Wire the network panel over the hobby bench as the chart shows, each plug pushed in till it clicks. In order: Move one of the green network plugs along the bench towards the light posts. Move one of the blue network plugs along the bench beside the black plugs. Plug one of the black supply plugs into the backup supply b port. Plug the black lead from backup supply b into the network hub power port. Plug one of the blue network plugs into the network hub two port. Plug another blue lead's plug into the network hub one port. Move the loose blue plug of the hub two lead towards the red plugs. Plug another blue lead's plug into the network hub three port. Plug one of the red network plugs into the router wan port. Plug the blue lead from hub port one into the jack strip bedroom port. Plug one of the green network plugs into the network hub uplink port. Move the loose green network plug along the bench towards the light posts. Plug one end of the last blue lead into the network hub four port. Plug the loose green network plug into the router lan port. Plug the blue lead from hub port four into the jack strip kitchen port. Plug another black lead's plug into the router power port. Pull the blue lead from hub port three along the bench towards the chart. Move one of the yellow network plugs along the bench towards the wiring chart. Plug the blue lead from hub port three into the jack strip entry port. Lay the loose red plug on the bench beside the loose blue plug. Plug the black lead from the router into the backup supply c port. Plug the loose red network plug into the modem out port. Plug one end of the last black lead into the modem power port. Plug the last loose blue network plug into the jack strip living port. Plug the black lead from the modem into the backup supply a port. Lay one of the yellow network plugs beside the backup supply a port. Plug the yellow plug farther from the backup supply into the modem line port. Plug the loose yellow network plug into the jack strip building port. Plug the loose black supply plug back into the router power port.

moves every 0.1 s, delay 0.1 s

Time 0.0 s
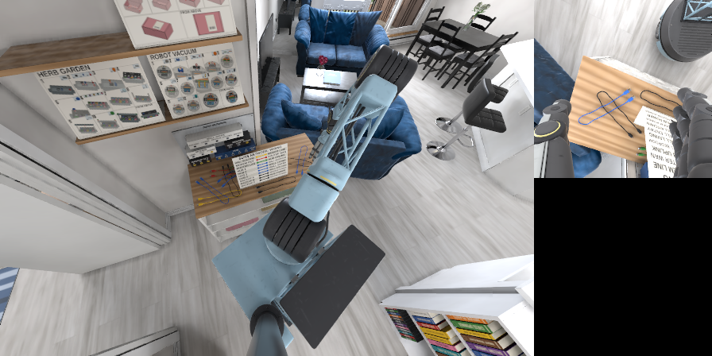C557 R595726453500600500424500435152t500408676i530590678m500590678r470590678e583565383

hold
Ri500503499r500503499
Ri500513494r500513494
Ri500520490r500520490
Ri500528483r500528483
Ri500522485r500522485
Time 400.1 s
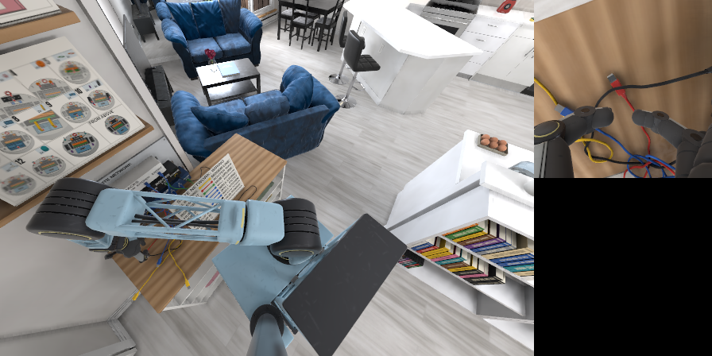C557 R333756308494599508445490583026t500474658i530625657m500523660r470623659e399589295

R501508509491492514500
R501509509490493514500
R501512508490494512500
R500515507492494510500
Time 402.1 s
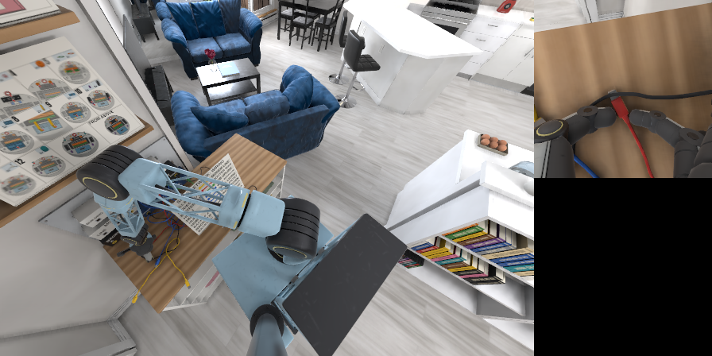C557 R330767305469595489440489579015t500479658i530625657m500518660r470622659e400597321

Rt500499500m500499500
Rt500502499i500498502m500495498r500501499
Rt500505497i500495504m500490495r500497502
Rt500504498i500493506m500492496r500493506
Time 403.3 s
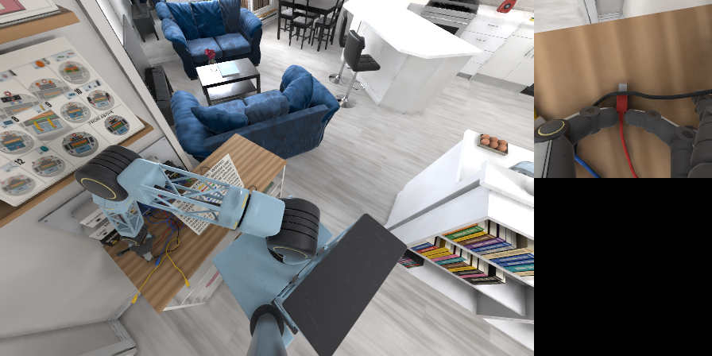C557 R330766305469595490440489579008t500482657i530604671m500513660r470608670e400596320

Rt500508497i500493504m500488494
R501500501t500509496m500487493r500496502
R502500502i500495503m500486493r500496502
R505499505500499500500m500486492r500495503
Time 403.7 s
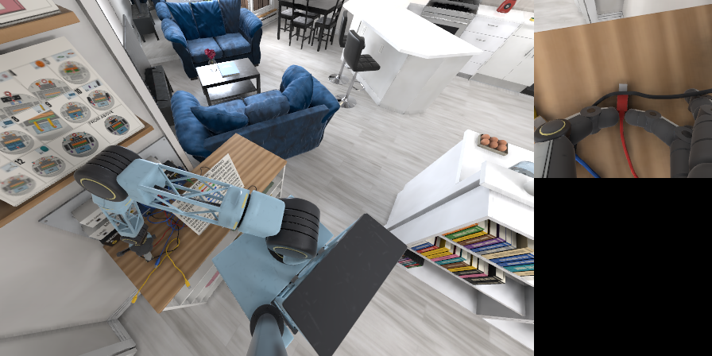C557 R330766305469595490440488579007t500482658i530597675m500513660r470607671e400596321

R509498510500497500500r500494503
R513496513500494500500
R517494514500491501500
R521491510500487500500r500495502
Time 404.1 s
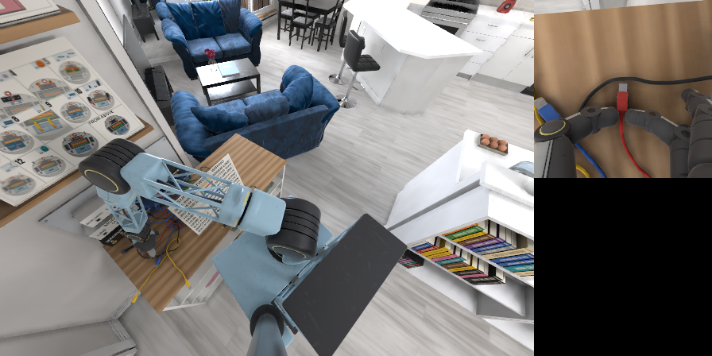C557 R334765309469594489435487575007t500482658i530595676m500513660r470601674e402594325

R524488504500484499500
R525487498501481499500r500495502
R523488491501480499500
R520490484501481499500
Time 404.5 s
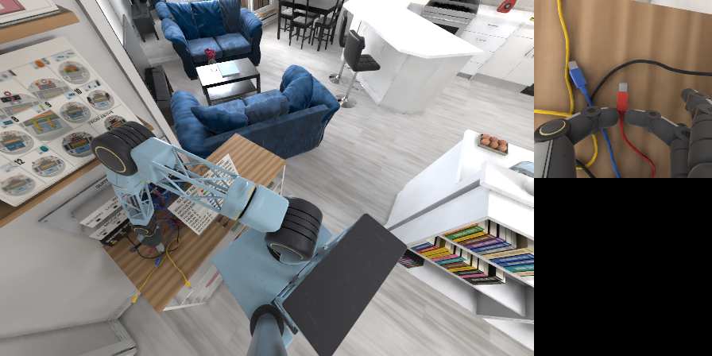C557 R346759309474595482416487552007t500482658i530595676m500513660r470596676e408588338

R517492483500483499500
R514493482500486499500
R510495485500489499500
R507497488500492500500
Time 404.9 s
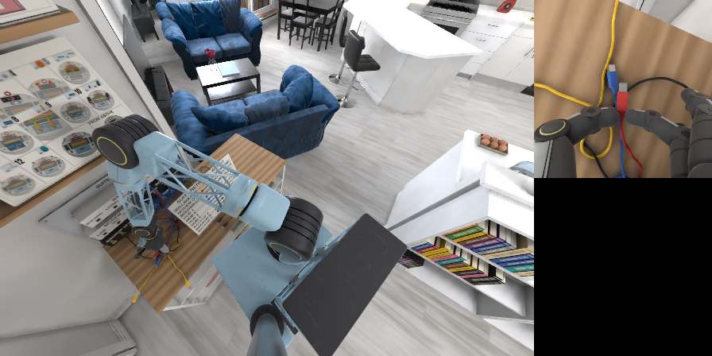C557 R352756302479595478406487533007t500482658i530594676m500513660r470595676e409585339

R505498493500495500500
R503498496499497499500
hold
hold
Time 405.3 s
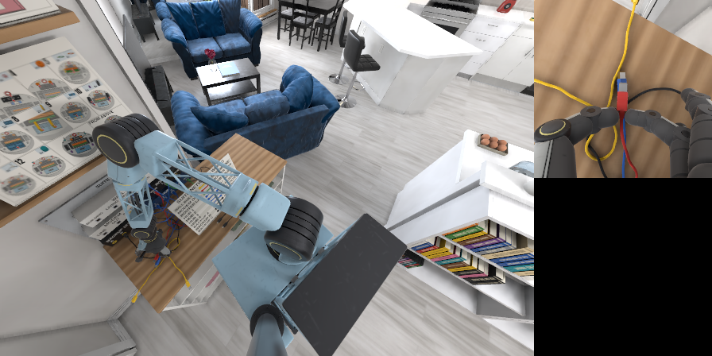C557 R354756299481595476405488527007t500482658i530594676m500513660r470595676e410585340

hold
hold
R502500498500499501500
R503501494
R506501489500498500500
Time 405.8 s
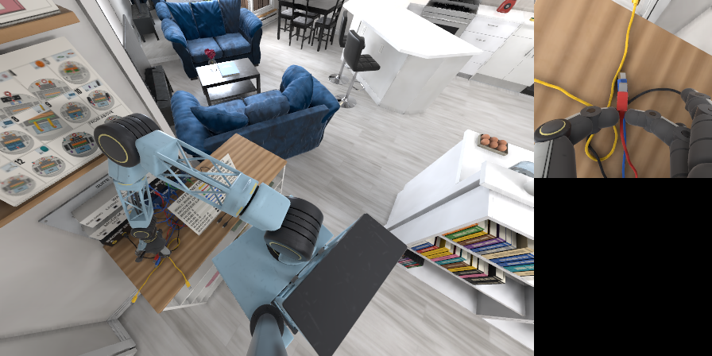C557 R354756299480595476405487527007t500482658i530594676m500513660r470595676e410585339

R508501483500496500500
R511502477500494500500
R513503473500494500500
R514504471499494500500
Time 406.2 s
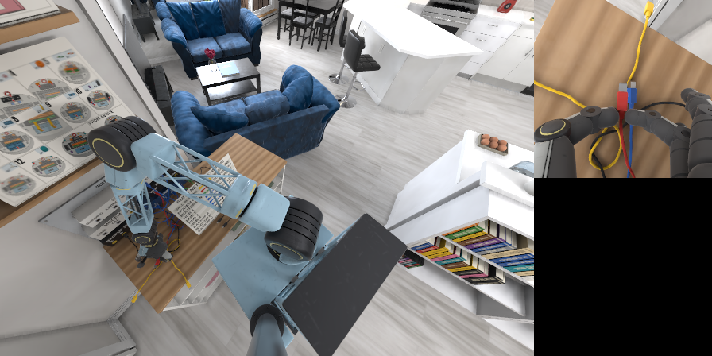C557 R358757291482595475403487520007t500482658i530594676m500513660r470595676e407585334

R514505470499494500500
R513506471500494500500
R512507471500494500500
R511509473500495499500
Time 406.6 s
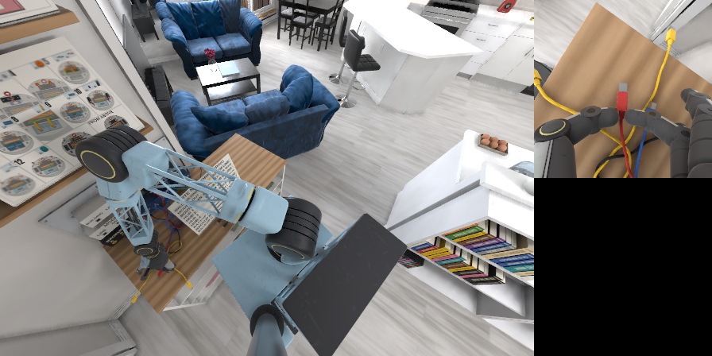C557 R363759278484595473402487512007t500482658i530594676m500513660r470595676e404586325

R510510477500496499500
R507511484
R504512492499498500500
R502510499
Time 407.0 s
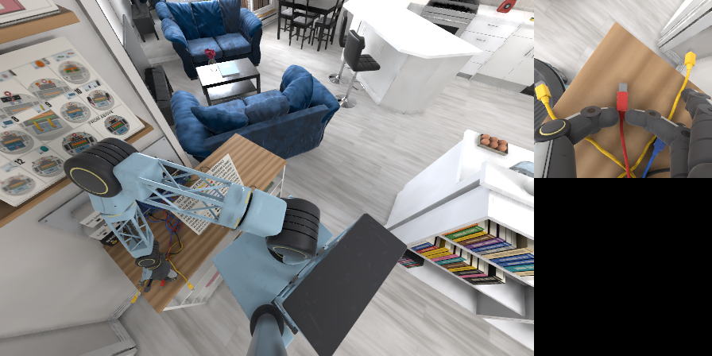C557 R367764269486595472401488507007t500482658i530594676m500513660r470595676e401590320

R501507502
hold
R500503501
hold
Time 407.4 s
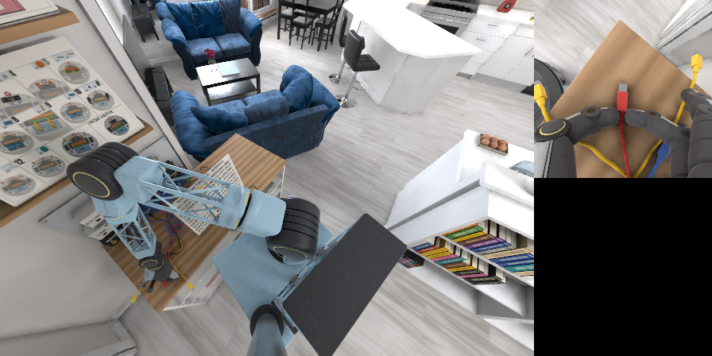C557 R367766269485595471401486506007t500482658i530594676m500513660r470597675e401591319

hold
hold
hold
hold
Rt500505497m500492496r500498501
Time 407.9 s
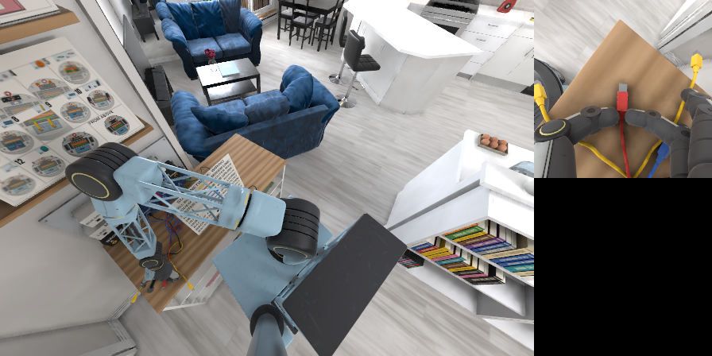C557 R367766269485595471401486505007t500482658i530594676m500513660r470597675e401591318

R500501501t500501500m500499500r500499500
Rt500499500m500501500r500500501
Rr500500501
Rt500498500m500502500r500499500
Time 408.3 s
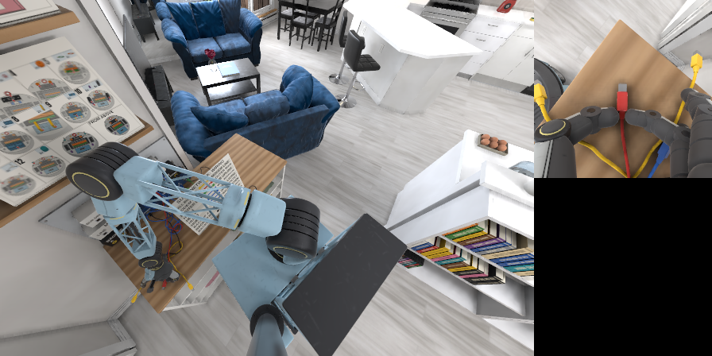C557 R367766269485595471401486505008t500482658i530594676m500514661r470599675e401591319

Rt500498500r500500499
Rt500495500m500505500r500499500
R500498501500500498500t500495500i500515492m500508499r500511494
R501493501501500499500t500497500i500520489m500506499r500514492
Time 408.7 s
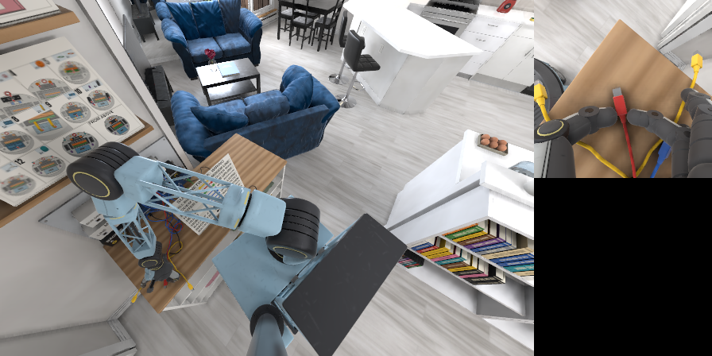C557 R367765269486595471401487505017t500478658i530597675m500518660r470601673e401591319

R502482502502499499500i500523485m500503500r500523485
R506470504504496500500i500515489r500516488
R512460509507491500500i500511492m500499500r500510492
R519454514510486500500i500506495
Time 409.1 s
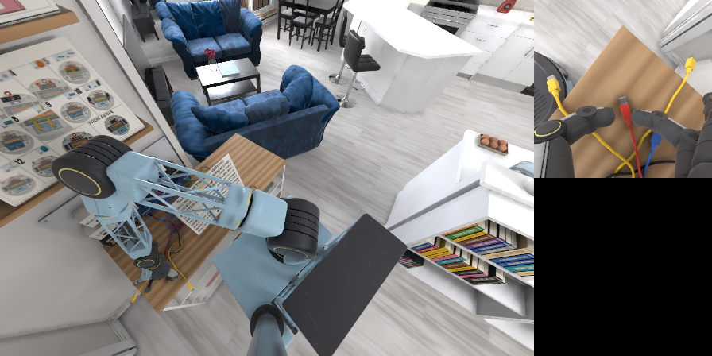C557 R370754272487596476401486498021t500477658i530620660m500521660r470621661e405577314

R523451519511482501500i500504497
R526451524512478503500r500503497
R527452529513475504500i500501499
R526454532513474504500
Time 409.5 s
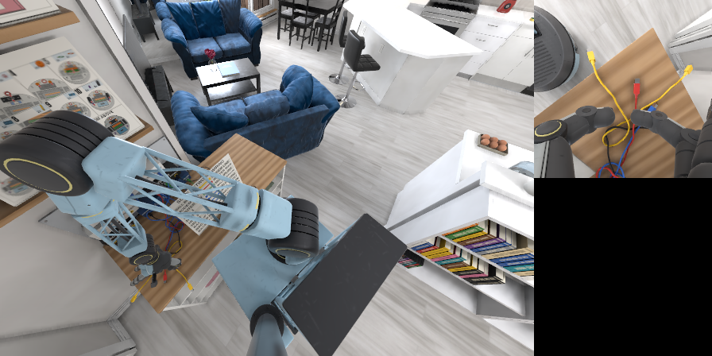C557 R381733282488599489408485465021t500477658i530625657m500521660r470620662e416553302

R525455534512474504500r500503497
R523456537511474506500i500503497
R521458540510473507500r500503497
R519459541509473507500r500507494
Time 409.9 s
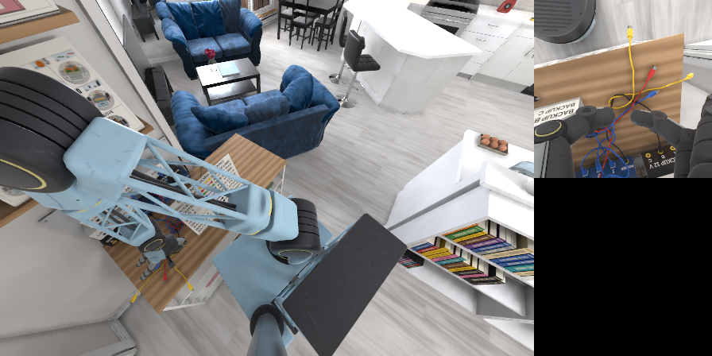C557 R390714298480598499430485430020t500477658i530622660m500521660r470618663e432534294

R518461544507473507500r500507494e535469500
R518463547506473507500r500508493e535472510
R518464548505474507500r500503497e535475522
R517466550504475507500
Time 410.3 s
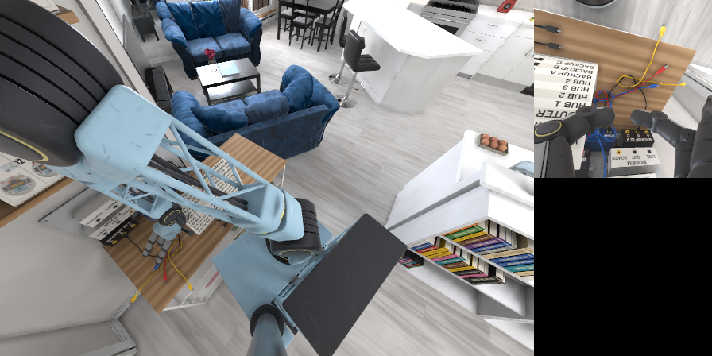C557 R398697317470595497466486407020t500477658i530622659m500521660r470625657e447521298

R517469551503476507500
R516473550501478506500
R516476549500479505500
R516478553500479504500
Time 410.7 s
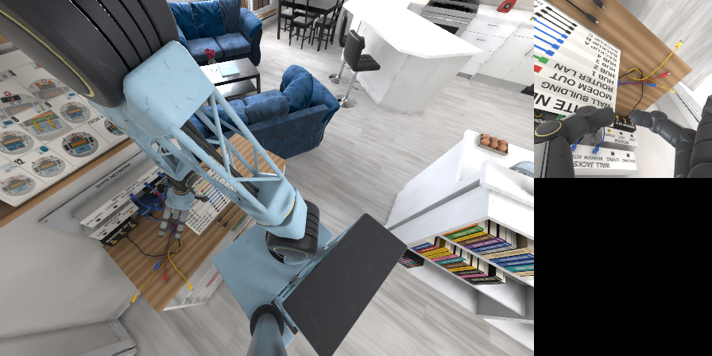C557 R405685338463592488501487401020t500477658i530622659m500521660r470625657e460515312

R517479557500479503500
R519483560500479502500
R519487562499479501500
R517491563499479501500e489515531
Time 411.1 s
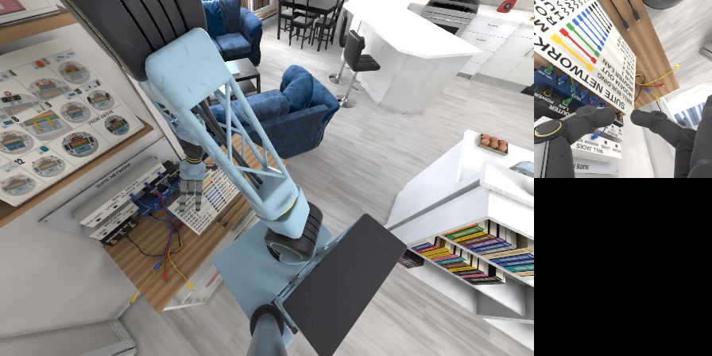C557 R412677360465591477529488405020t500477658i530622659m500521660r470625657e463515321

R516495564500480500500
R515499564501480500500
R515502564502480500500
R514507565502480499500
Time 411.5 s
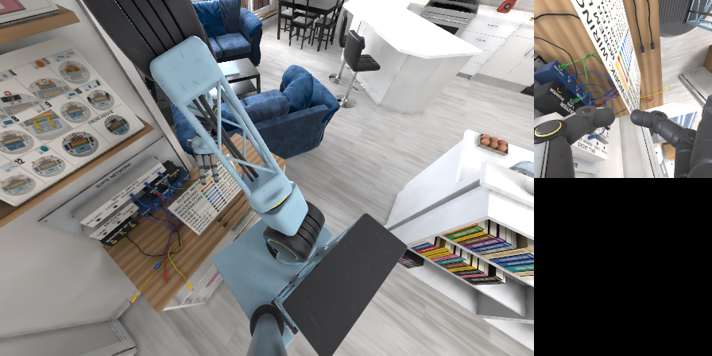C557 R421675391475591467561488421020t500477658i530622659m500521660r470625657e457525340

R512511564503480499500
R510517562503479499500
R509521560504479500500
R507528558504480500500
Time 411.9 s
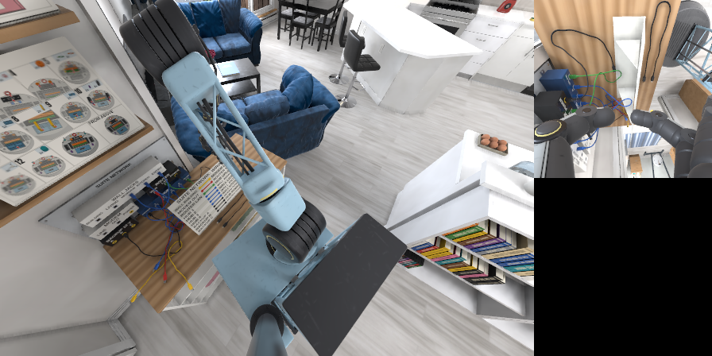C557 R427682419487592464582489444020t500477658i530622659m500521660r470625657e452541358

R505535554505480500500
R503544548505480501500
R502550541505481501500
R500556534505483501500
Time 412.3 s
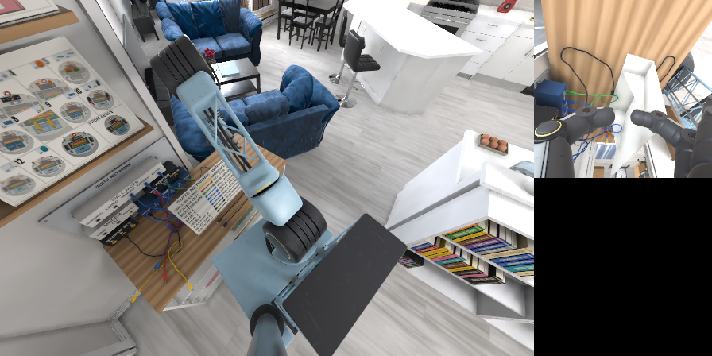C557 R430699440498594466595492471020t500477658i530622659m500521660r470625657e448562375

R498559526505484502500
R496560517505486502500e481548511
R496555511505489501500e473548501
R495546505504492501500e479538499
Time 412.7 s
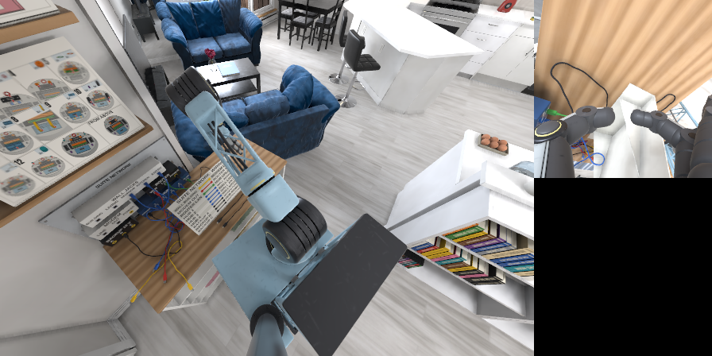C557 R429724449504596471600494492020t500477658i530622659m500521660r470625657e440584381

R496535502503494501500
R498523500502496501500
R498514499
R498506499
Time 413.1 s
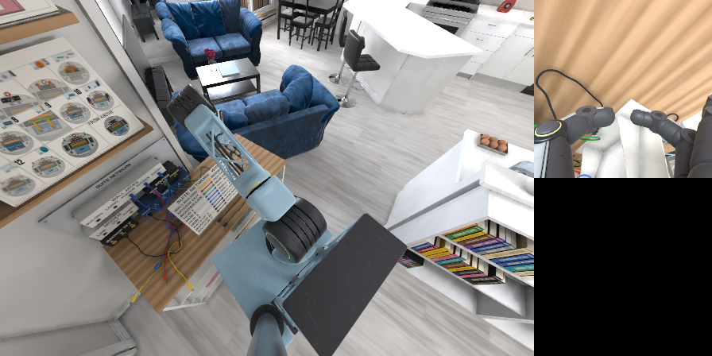C557 R428736450505596473600495499020t500477658i530622659m500521660r470625657e438593383

R499502499
hold
hold
hold
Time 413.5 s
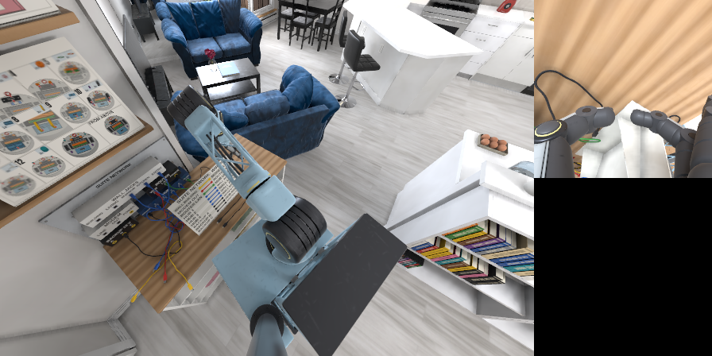C557 R428736450504596473600495499020t500477658i530622659m500521660r470625657e438593383

hold
R500500501
hold
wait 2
R492503497501502500500t500502500i500503498m500498500
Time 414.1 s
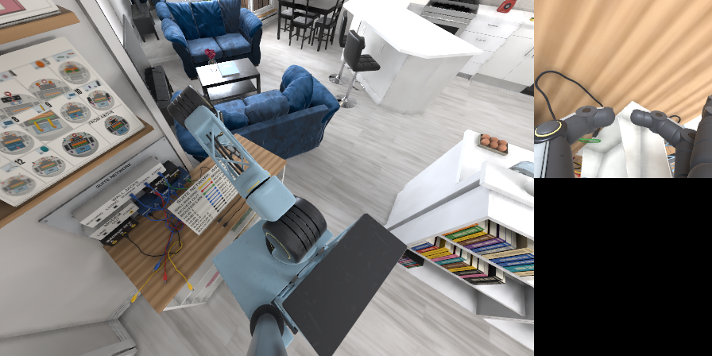C557 R428736450504596473600495498020t500477658i530622659m500521660r470625657e438593383

R484508493501505499500t500502499i500502498m500497499r500499501
R475513489501508498500t500505497i500499501m500492496r500494505
R470517487501511497500t500500499i500501499m500499500r500500501
R468520486501512497500t500503499i500497502m500495498r500498502
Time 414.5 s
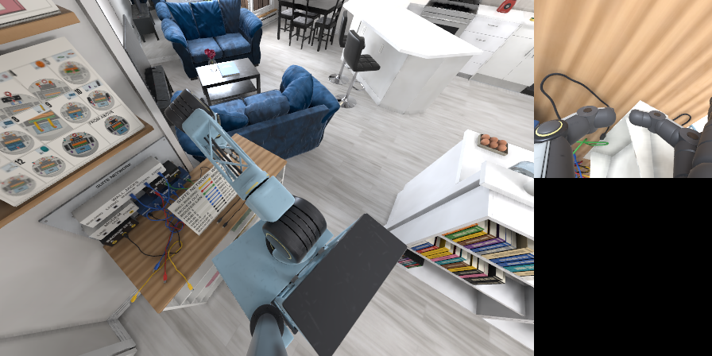C557 R420740447504597474599493489013t500480657i530624658m500516658r470622659e432598379

R469521486501512497500t500499501i500501499m500503502r500503497
R470523486501511498500t500500501i500504496
R472526486501511498500i500505496r500502498
R475528487502511498500i500505496
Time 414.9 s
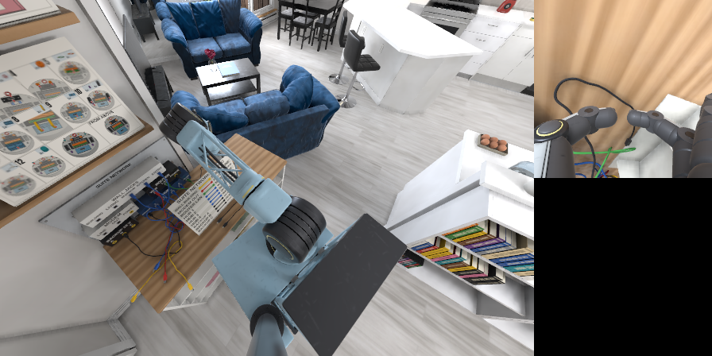C557 R406750441504597475595489472014t500480657i530621660m500517659r470624657e425608374

R478529488502510499500
R484528490501508500500i500501499
R489525493501505500500i500501499
R494518496500503500500
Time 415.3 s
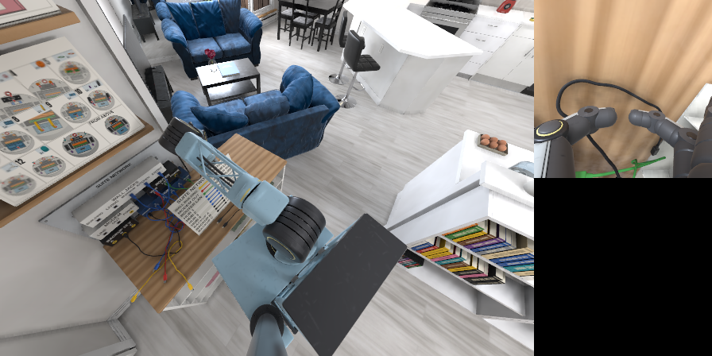C557 R398763436503597476590487459015t500479658i530623658m500518660r470625657e422618371

R497510498
R503505503
R507501508501501500500
R513500514e509500511
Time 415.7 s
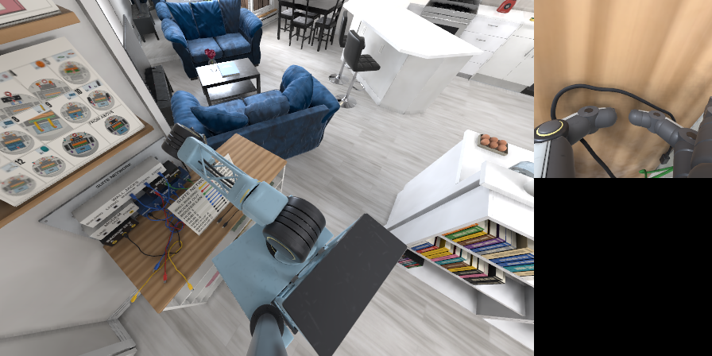C557 R397767437502597476589487457015t500480657i530623658m500518660r470625657e423621372

R518500519500501500500
R520500523
R520500523500501500500
R519500524500501500500
